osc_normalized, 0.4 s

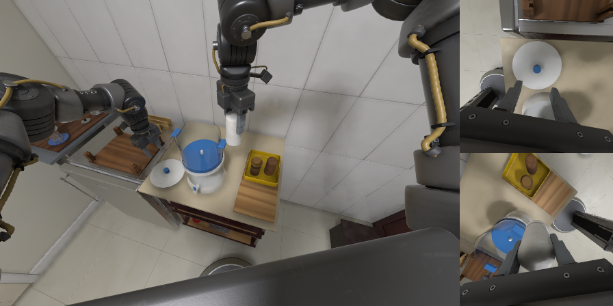R 492 -89 422, -1 0 -100, -92 -40 1, 50. L 645 249 190, 0 0 -100, 80 -60 0, 52. Base. Head -10 50. Camera 124 -14 731, 64 -11 -76, -17 -99 0

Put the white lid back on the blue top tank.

[0.378, 0.419, 0.010, 0.000, 0.000, 0.000, 0.26, -0.006, -0.024, -0.535, 0.000, 0.000, 0.000, 0.05, 0.000, 0.000, 0.000, 0.000, 0.000]
